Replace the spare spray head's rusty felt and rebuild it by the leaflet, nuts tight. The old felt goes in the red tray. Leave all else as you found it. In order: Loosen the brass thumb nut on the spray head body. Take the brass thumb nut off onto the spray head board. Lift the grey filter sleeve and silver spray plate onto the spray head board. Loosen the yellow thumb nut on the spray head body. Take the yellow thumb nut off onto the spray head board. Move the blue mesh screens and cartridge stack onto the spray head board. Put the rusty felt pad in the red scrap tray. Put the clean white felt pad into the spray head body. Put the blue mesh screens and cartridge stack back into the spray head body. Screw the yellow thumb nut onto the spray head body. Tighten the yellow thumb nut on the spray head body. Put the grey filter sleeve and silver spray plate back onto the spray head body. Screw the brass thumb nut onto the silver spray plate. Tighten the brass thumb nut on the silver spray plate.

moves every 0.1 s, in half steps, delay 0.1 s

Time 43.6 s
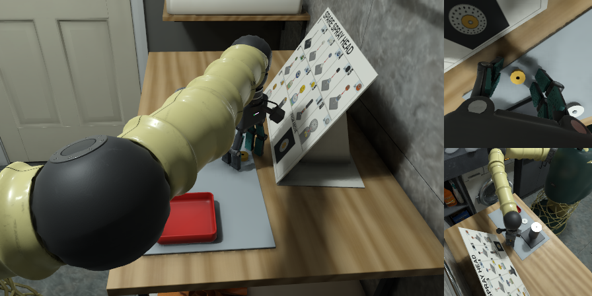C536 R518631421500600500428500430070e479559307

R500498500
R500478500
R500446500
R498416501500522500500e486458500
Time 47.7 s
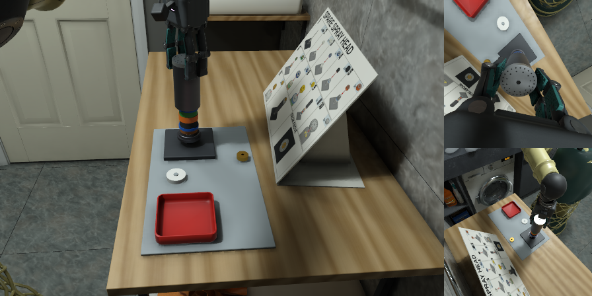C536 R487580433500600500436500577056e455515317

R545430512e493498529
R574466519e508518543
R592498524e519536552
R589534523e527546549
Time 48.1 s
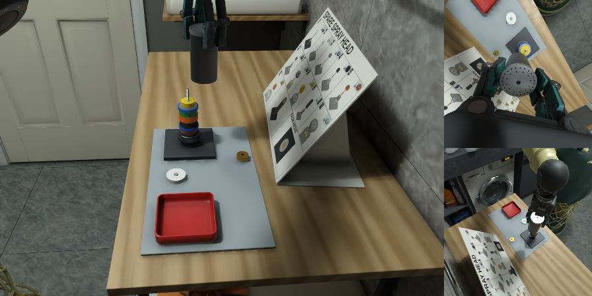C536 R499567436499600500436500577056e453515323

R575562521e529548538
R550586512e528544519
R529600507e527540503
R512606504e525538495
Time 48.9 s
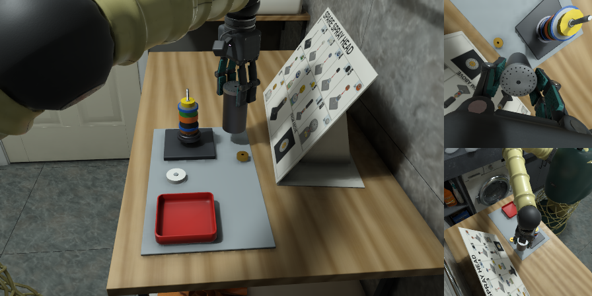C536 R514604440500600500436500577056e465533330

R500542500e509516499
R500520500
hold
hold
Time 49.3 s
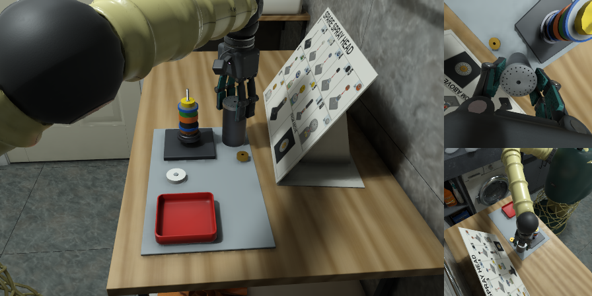C536 R514612439500600500436500577056e467536330

R500502500500500500514
hold
hold
hold
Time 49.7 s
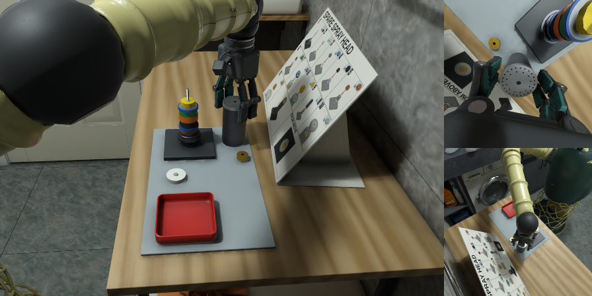C536 R514612439500600500436500577070e467537330

R497482499
R494450499
R489426498500522500500e479464498
R481424496500560500500e468450500
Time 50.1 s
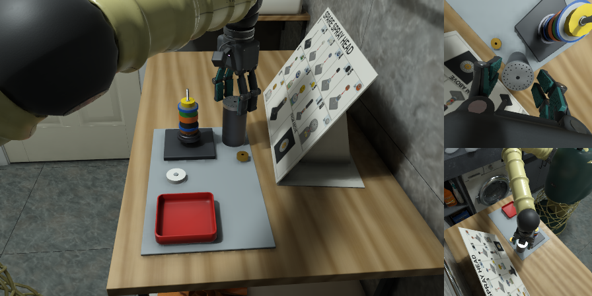C536 R513605439500600500438500578070e465534330

R471434493500590500500e458436500
R457446491498602501500e452428497
R448460488499602503500e448428495
R441478485499600503500e445430492
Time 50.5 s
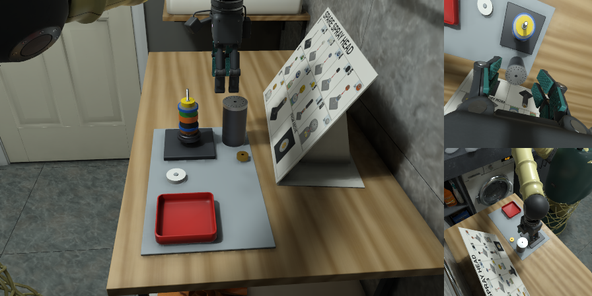C536 R506592438500600500500500600070e457521329

R440490483500598500500e442434494
R438496484500596500500e437436497
R442500487499586503500e441444502
R453508489499560503500e455458502
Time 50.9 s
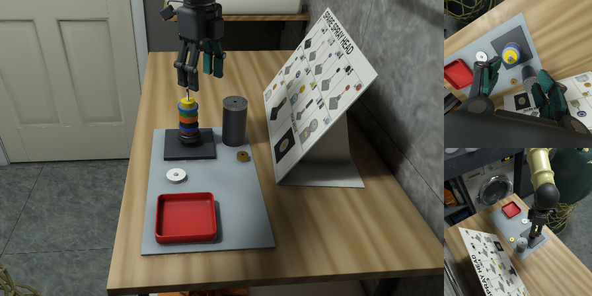C536 R493590434501600500567499574070e444506328

R467512491500534500500e473476499
R484508494500514500500e487490499
hold
hold
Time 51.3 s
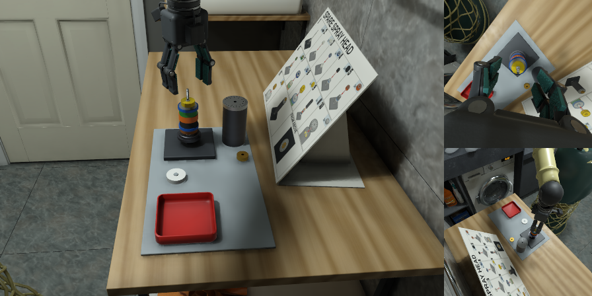C536 R487591432501600500582499557070e437499328

hold
R499526503500500500474
R499550503
R501556502e517516507
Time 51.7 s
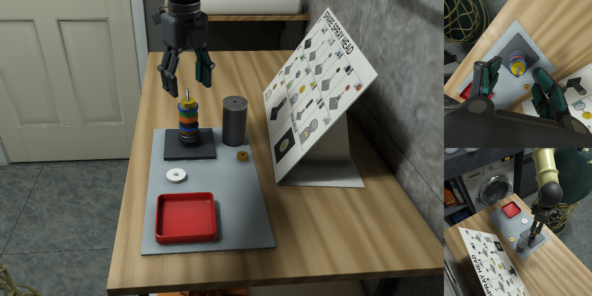C536 R487595433500600500582500557066e437500328

R502542499
R501524497
hold
hold
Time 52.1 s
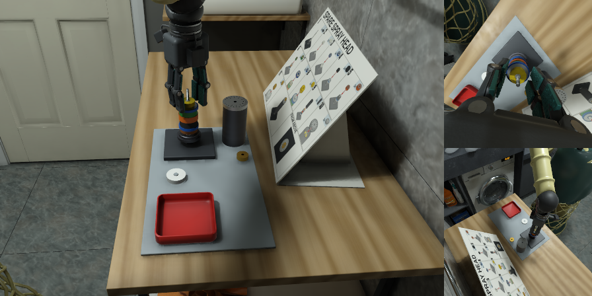C536 R487603432500600500582500557044e440502330

hold
R500498500500500500475
hold
hold
hold
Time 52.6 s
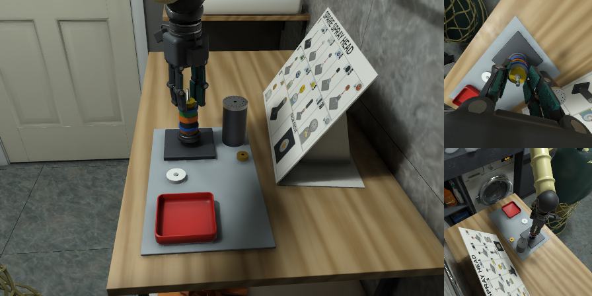C536 R487603432500600500582500557028e440502330

R501500502500492500500
R501500502500454500500
R501500502500412500500e548538467
R500500500500392500500
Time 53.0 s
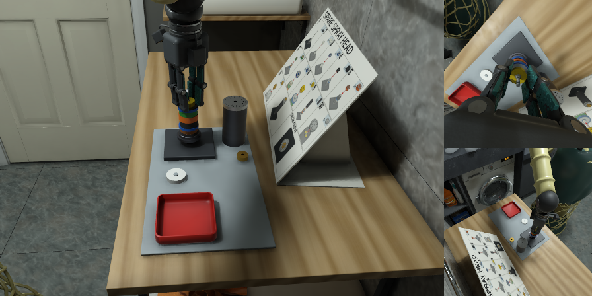C536 R487603432500600500573500568028e441504329

R500500500500386500500e557552463
R500500500500388500500
R500500500501388502500e550554470
R500500500501388502500e548556474
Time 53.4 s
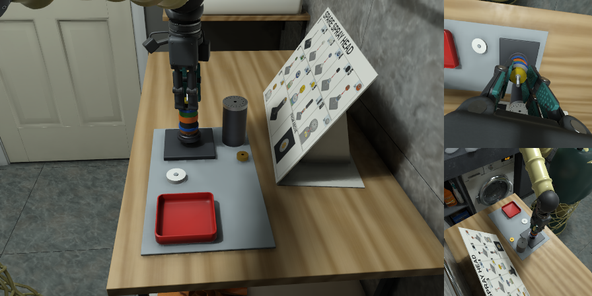C536 R487603433501600500499500600028e453514321

R500500500500388500500e545554476
R500500500500388500500
R500498500500390500500e537552484
R500498500500390500500
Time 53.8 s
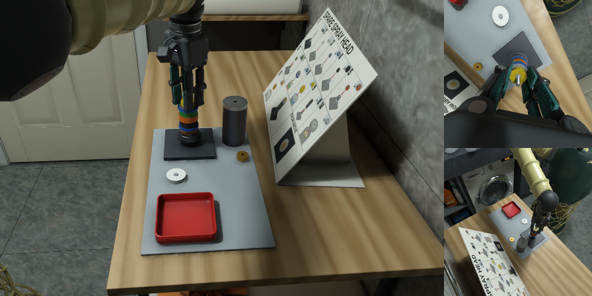C536 R487603433500600500424500565028e462525317

R500500500500392500500e529548489
R500500500500394500500
R502500499500394500500e526544492
R502500499502394499500
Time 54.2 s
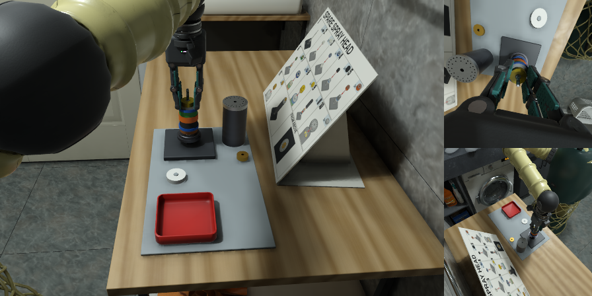C536 R487603433500600500401500489028e468535314

R502500499502394499500e523544494
R502500499502394499500
R501500502502392499500e518540497
R501500502502396499500e517540500
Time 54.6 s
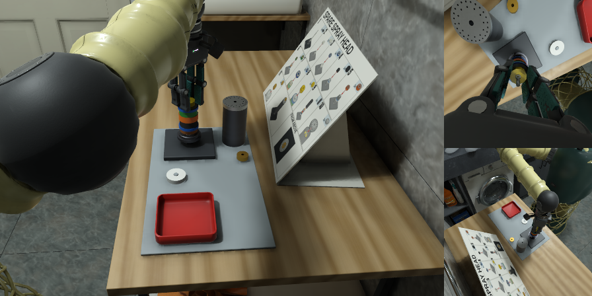C536 R487603433500600500439500420028e473544313

R501500502502396499500e516538501
R501500502502394499500e513534498
R501500502502392499500e513534501
R501500502502406499500
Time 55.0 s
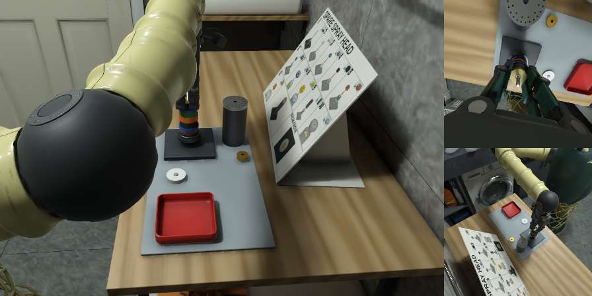C536 R487602433500600499515499401028e476552314

R501500502502430499500e507522500
R501500502502456499500
R501500502502480499500
hold
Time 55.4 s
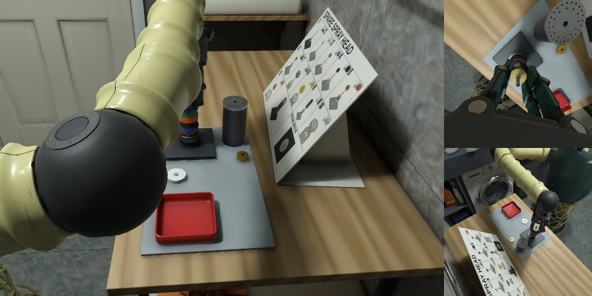C536 R487602433500600499564500423028e478557314

hold
R501500502502500499514
hold
hold
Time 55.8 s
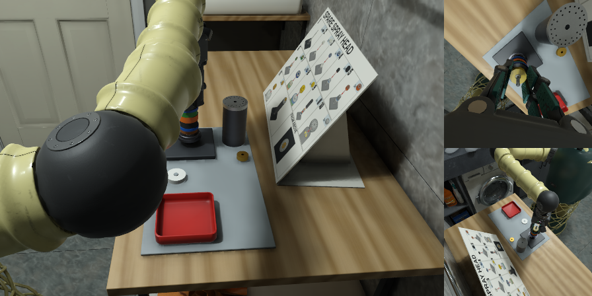C536 R487602433500600499566500425033e478557314

hold
R498500501500520500500
R500500500500562500500e495484496
R500498500500592500500
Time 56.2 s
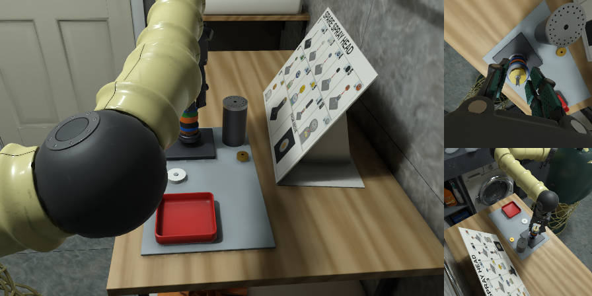C536 R487603433500600500562500421042e478556314

R500498500501602502500e489470498
R497498499501602502500e491474497
R500500500500602500500
R500500500498602501500e486464500
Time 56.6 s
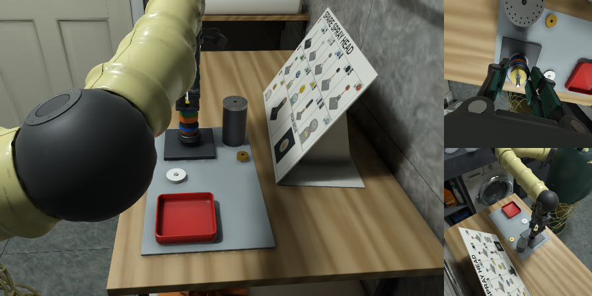C536 R487602433500600500493500400042e476550313

R498498501500604500500e486468500
R500498500500608500500
R499498498500608500500e481460501
R497498499501608502500
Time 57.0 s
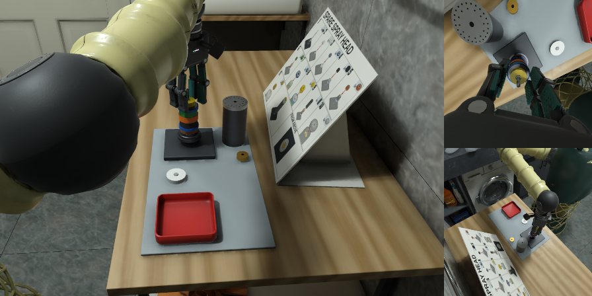C536 R487603433500600500424500435042e472541314

R500500500501608502500e478460503
R502498499500608500500e476460507
R500498500498608501500
R500500500501606502500e471454511
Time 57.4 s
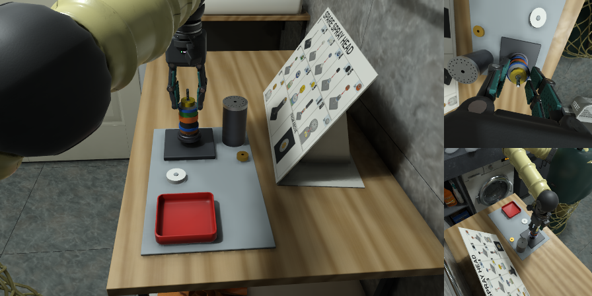C536 R487602433500600500401500512042e467533314

R498500501500608500500e471456511
R499500498500608500500
R500498500500606500500e464452515
R498498501501606502500
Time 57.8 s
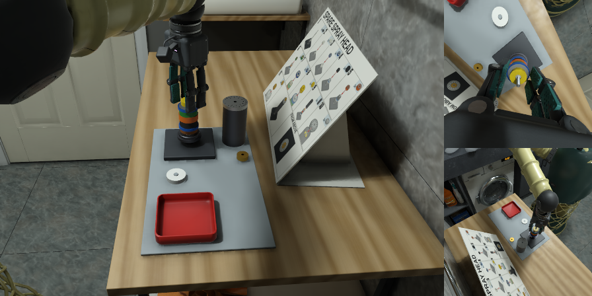C536 R487603433500600500440500580042e460522317

R500500500501608502500e462454522
R500498500498608501500
R500498500498608501500e453456527
R498500501500602500500
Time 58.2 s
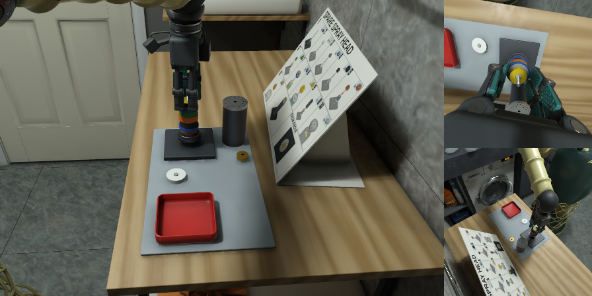C536 R487602433500600500518500598042e451512322

R500500500500588500500e458464524
R500498500500570500500
R500500500500546500500
R500500500500526500500
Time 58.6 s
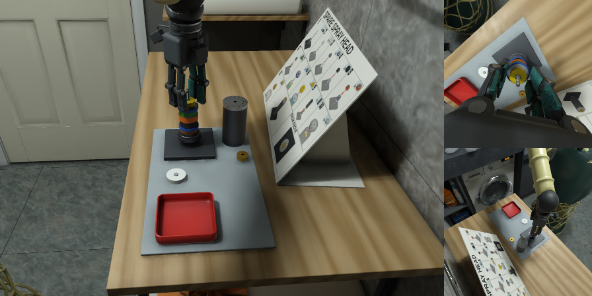C536 R487602433500600500575500566042e442504328

hold
hold
R499498498500500500477
hold
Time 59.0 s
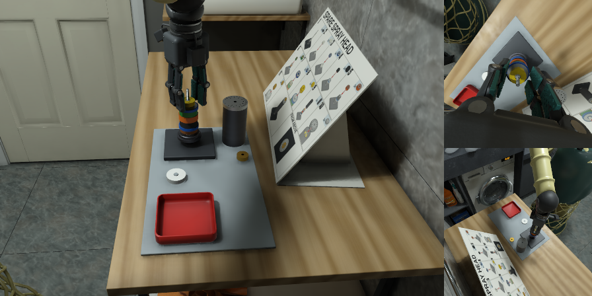C536 R487602432500600500582500557042e440503330

R498500501
R498500501
hold
R498500501500470500500e520516484
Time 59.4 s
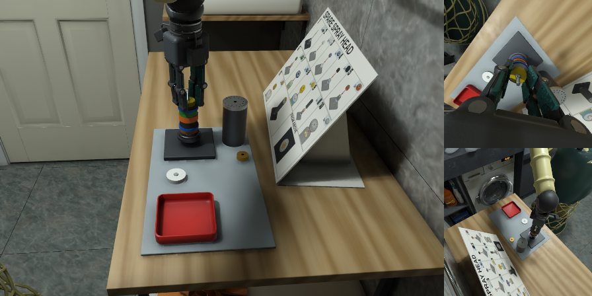C536 R487602432500600500582500557028e440502330

R498500501500426500500
R498500501500396500500e554544462
R498500501500388500500
R498500501501386502500e555552464
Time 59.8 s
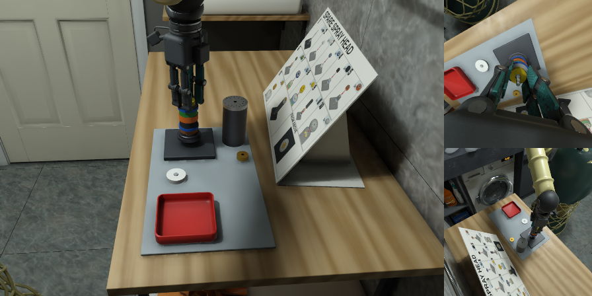C536 R487602433501600499548500588028e447508325

R498500501501386502500e554556465
R499500498501388502500
R499500498501386502500e545556474
R499500498500386500500
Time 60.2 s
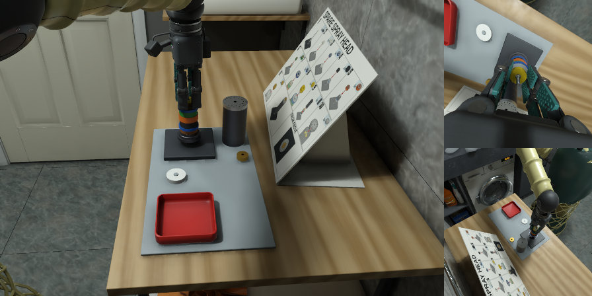C536 R487602433500600500467501594028e457518319

R499498498500386500500e539554483
R499498498500390500500
R499500498500390500500e532552487
R499500498500392500500
